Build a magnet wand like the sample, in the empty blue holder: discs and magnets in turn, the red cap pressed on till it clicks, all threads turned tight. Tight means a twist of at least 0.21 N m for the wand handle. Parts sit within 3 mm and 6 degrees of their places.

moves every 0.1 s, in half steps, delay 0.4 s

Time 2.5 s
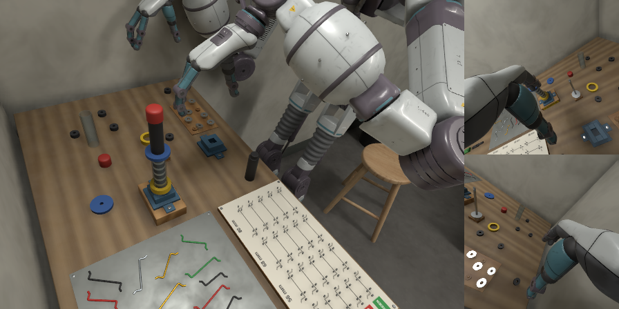C543 R449610491500600500416500445119t521486652i530630654m506630655e521648543 L496597396500600500583500555119t521513652i530370654m506370654e606585351

hold
B500501500
B500503500
B500506500
B501510500
B501513500
B501517500
B501519500
B501522500
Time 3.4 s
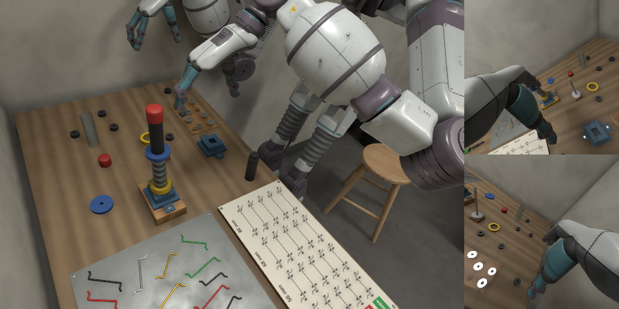C543 R450610491500600500416500445119t521486652i530630654m506630655e522648542 L496597396500600500583500555119t521513652i530370654m506370654e607585350

B501525501
B501528501
B501530500
B502532500
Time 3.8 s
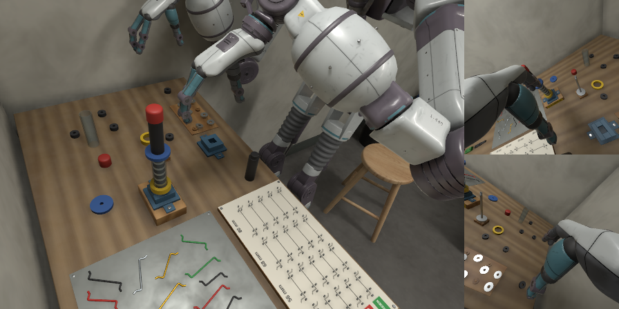C543 R453610485500600500416500445119t521486652i530630654m506630655e525648536 L499597390500600500583500555119t521513652i530370654m506370654e610585344

B502534500
B502535501
B501537500
B502538500
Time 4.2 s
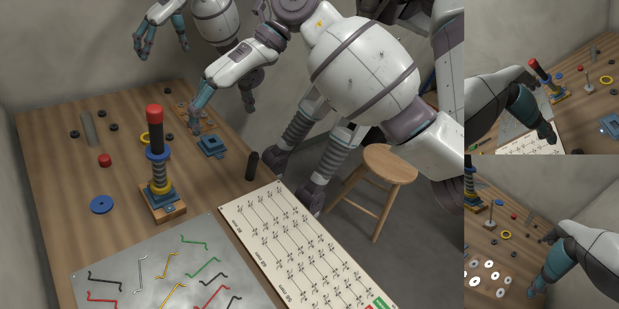C543 R459610475500600500416500445119t521486652i530630654m506630655e531648527 L505597380500600500583500555119t521513652i530370654m506370654e616585334

B502539500
B502540501
B502541501
B502541500
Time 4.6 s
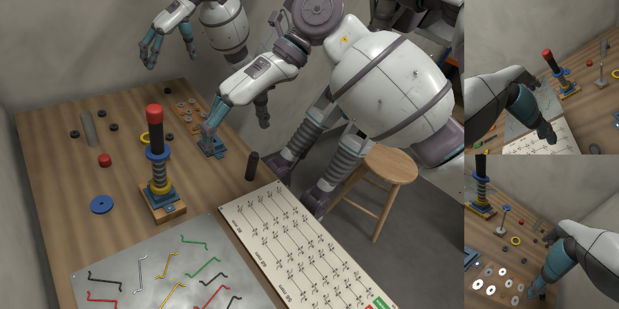C543 R466610462500600500416500445119t521486652i530630654m506630655e538648514 L513597367500600500583500556119t521513652i530370654m506370654e624585321

B502540500
B502540500
B502539501
B502539501
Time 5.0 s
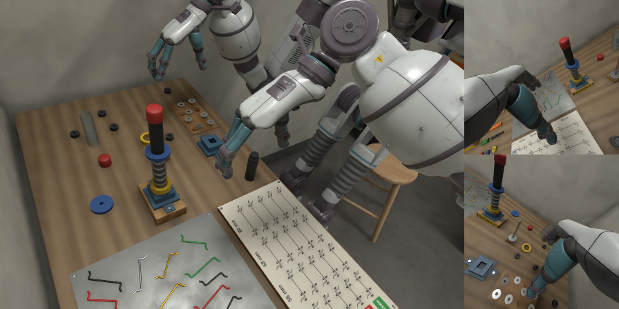C543 R475610447500600500417500445119t521486652i530630654m506630655e546648499 L522597352500600500583500556119t521513652i530370654m506370654e633585307

B501538501
B501536500
B502534500
B502532500
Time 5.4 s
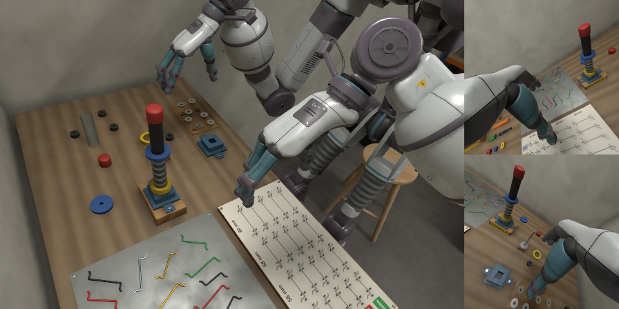C543 R483610432500600500417500445119t521486652i530630654m506630655e555648484 L530597337500600500583500556119t521513652i530370654m506370654e641585292

B502530500
B501528500
B501526500
B501523501
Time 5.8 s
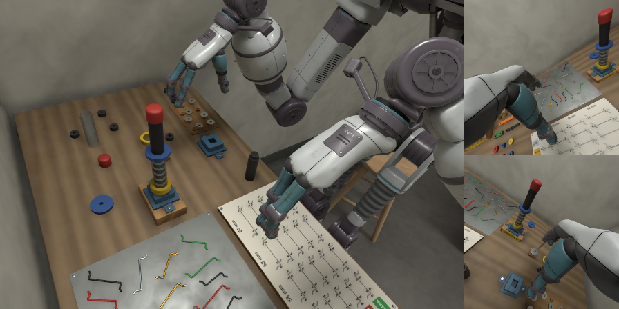C543 R492610419500600500417500445119t521486652i530630654m506630655e563648471 L539597324500600500583500556119t521513652i530370654m506370654e649585279

B501520501
B501517500
B501514500
B500510500
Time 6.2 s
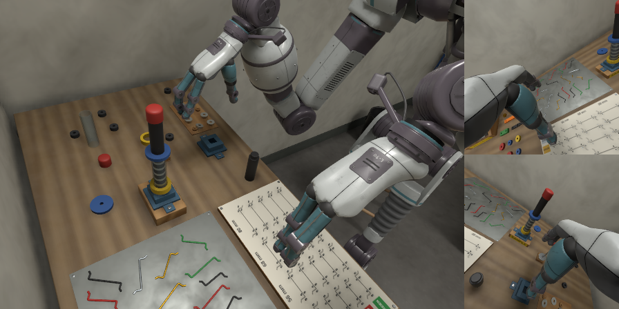C543 R498610408500600500417500445119t521486652i530630654m506630655e569648461 L545597313500600500583500556119t521513652i530370654m506370654e656585269

B500507500
B500504500
hold
hold
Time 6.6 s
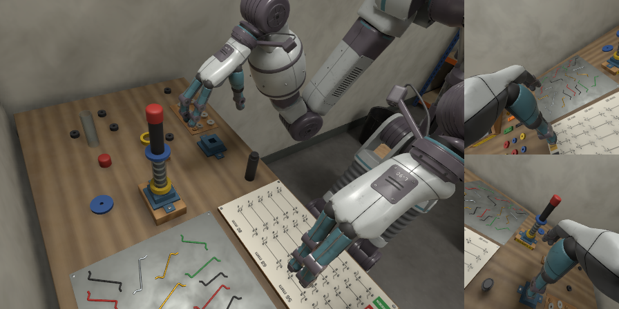C543 R501610401500600500417500445119t521486652i530630654m506630655e573648454 L549597307500600500583500556119t521513652i530370654m506370654e660585262

hold
hold
hold
R489504503492498491500t500501500i500499500m500499500e488496513
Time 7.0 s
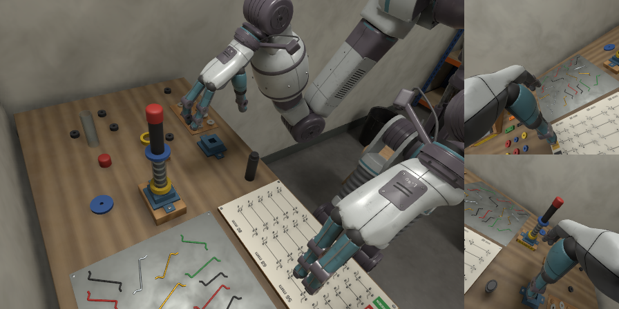C543 R503610400500600500417500445119t521486652i530630654m506630655e574648452 L550597305500600500583500556119t521513652i530370654m506370654e661585260

R472508509484494483500t500504501i500496501m500495500e478492527
R458514515480492475500t500508501i500493501m500492500e467488540
R454516516477490472500t500510501i500491501m500490500e464484552
R454518516475490472500t500510500i500490500m500490500e466484559
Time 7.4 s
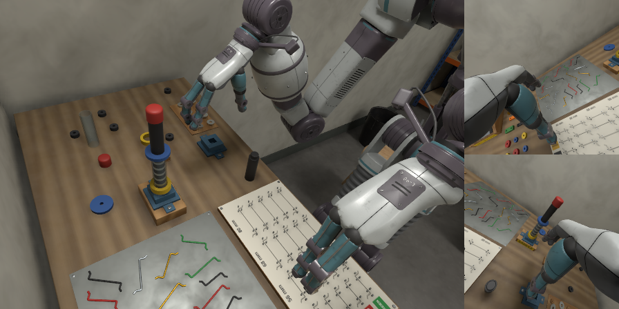C543 R502610400500600500417500445119t521486652i530630654m506630655e574648452 L550597305500600500583500556119t521513652i530370654m506370654e661585261

R454514514473492471500t500510500i500490500m500489500e467482561
R454516514473492471500t500510500i500490500m500489500e469480562
R454516514473492471500t500511500i500490500m500489500e471476564
R452520513473492471500t500511500i500490500m500490500e473474563
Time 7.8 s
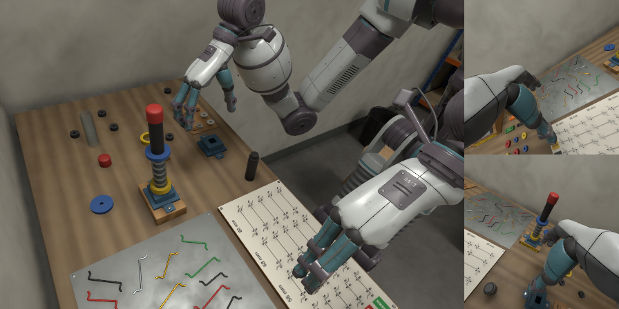C543 R497612401513599489420505441110t522493653i530623655m506624654e568645460 L550597305500600500583500556119t521513652i530370654m506370654e661585261

R452520513473492471500t500511500i500490500m500490500e472472560
R454520514475492472500t500510500i500490500m500490500e470470558
R455520512475492472500t500509500i500489500m500489500e469468556
R455520512475492472500t500509500i500489500m500489500e470470537
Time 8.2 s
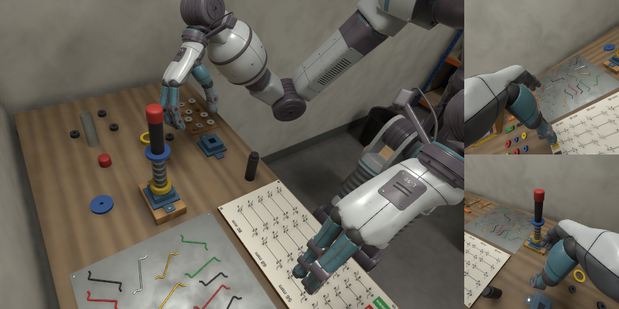C543 R488615404537588472427509433080t522508653i530608655m506608654e560641473 L550597305500600500583500556119t521513652i530370654m506370654e661585260

R455522512473492471500t500509500m500489500e472482502
R455522512473492471500t500509500i500494500m500495500
R455522510475492472500t500503500i500495500m500496500e468482482
R456520508477492472500t500503500e462472495
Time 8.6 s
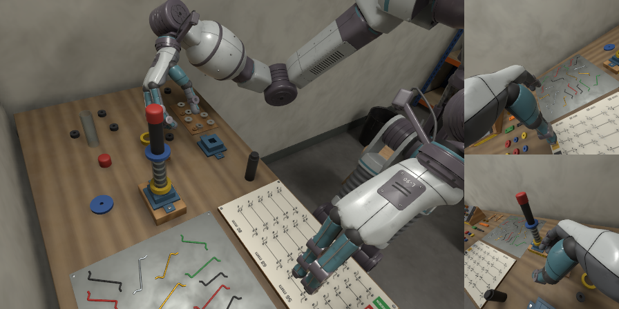C543 R480618406554575461433511427056t522520653i530596655m506596655e554634485 L550597305500600500583500556119t521513652i530370654m506370654e661585261

R457520510477490472500t500502499i500496499e460470488
R457524510475490472500t500509498i500494498m500497499e456468487
R458522508475492472500t500501500i500501500m499500500e454466480
R456522508477492472500m500501500e450462471
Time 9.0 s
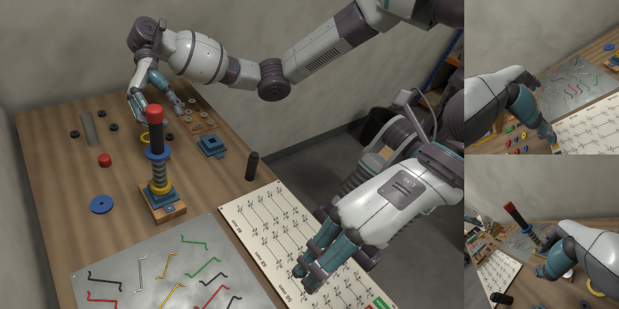C543 R470621408573550453441509420034t522530653i530585655m506585655e547630484 L550597305500600500583500556119t521513652i530370654m506370654e661585260

R458520507477492472500e445454467
R464520508480492475500i500501500e448452466
R471514508484494483500
R484508504492496491500
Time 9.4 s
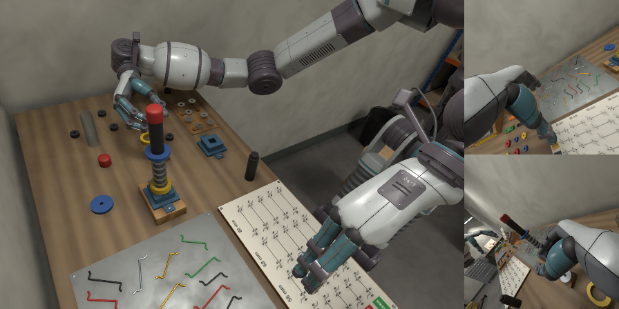C543 R461625410584524451449505414025t522536652i530580654m506582654e538623481 L550597305500600500583500556119t521513652i530370654m506370654e661585260

R496502499
hold
R502500501500500500500
hold
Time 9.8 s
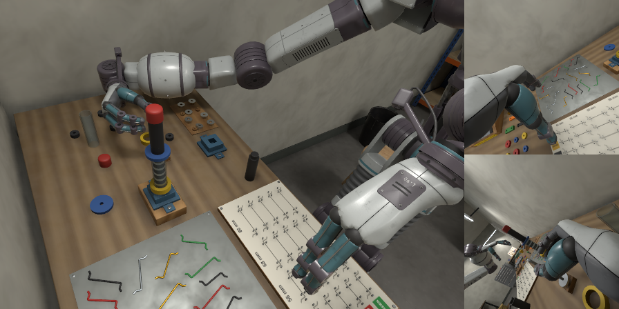C543 R454627412589503454454501411030t521533653i530583655m506583654e527614474 L550597305500600500583500556119t521513652i530370654m506370654e661585260

hold
hold
hold
hold
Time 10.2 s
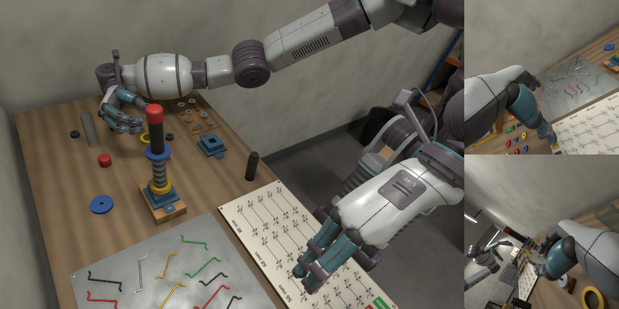C543 R453628412589500455455500411030t521533653i530583655m506584654e525612472 L550597305500600500583500556119t521513652i530370654m506370654e661585261

R519500491
R538500484
R545502482
R534498485
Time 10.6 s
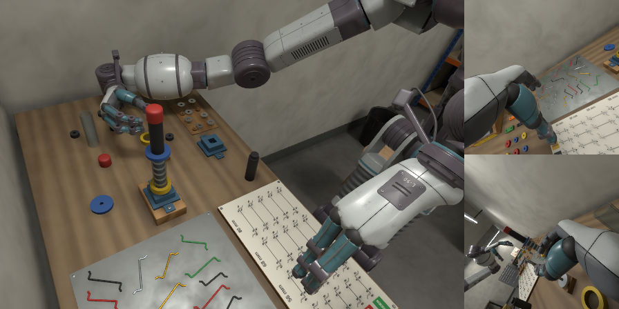C543 R453628412589500455455500411030t521533653i530583655m506584654e525612472 L550597305500600500583500556119t521513652i530370654m506370654e661585261

R517500492
R505502497
hold
hold
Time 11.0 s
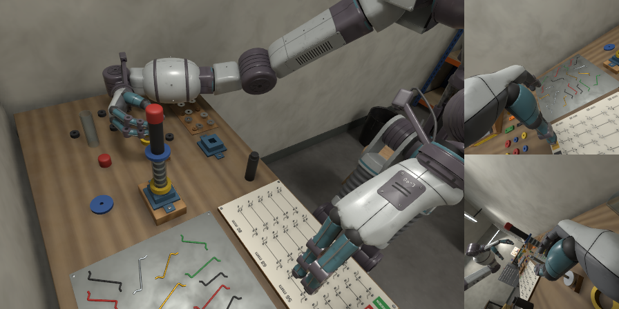C543 R460628409589500455455500411030t521533653i530583655m506584654e532619474 L550597305500600500583500556119t521513652i530370654m506370654e661585261

Rt500502500i500499500m500498500
Rt500505500i500495500m500495500
hold
Rt500504500i500495500m500495500
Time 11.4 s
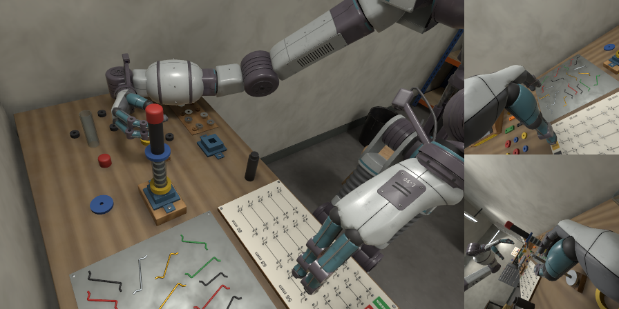C543 R462628408589500455455500411030t521533653i530583655m506584654e534621475 L550597305500600500583500556119t521513652i530370654m506370654e661585260

Rt500504500i500495500m500495500
Ri500495500m500495500
Rt500504500i500495500m500495500
Rt500504500i500495500m500495500
Rt500504500i500495500m500495500
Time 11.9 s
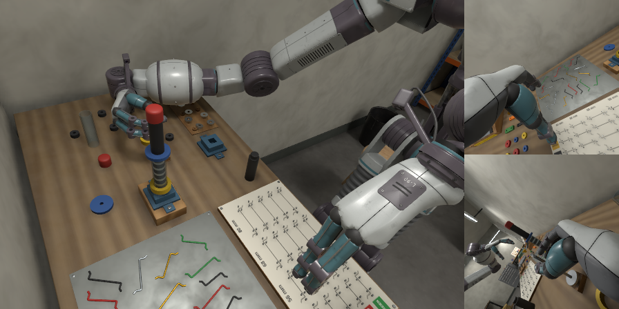C543 R462628408589500455455500411020t522538653i530578655m506578654e534621475 L550597305500600500583500556119t521513652i530370654m506370654e661585260

Rt499504500i500495500m500495500
Rt499499500i500494500m500495500
Rt500504499i500498499m500499499
Rt501511496i500495497m500498498
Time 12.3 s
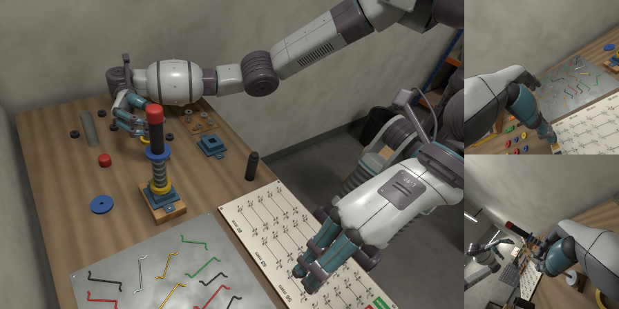C543 R462628408589500455455500411009t522542653i530572655m506572655e534621475 L550597305500600500583500556119t521513652i530370654m506370654e661585261

Rt502518494i500493496m500497497
R500498500i500491496
R500492500i499490496m500495498
R502484501
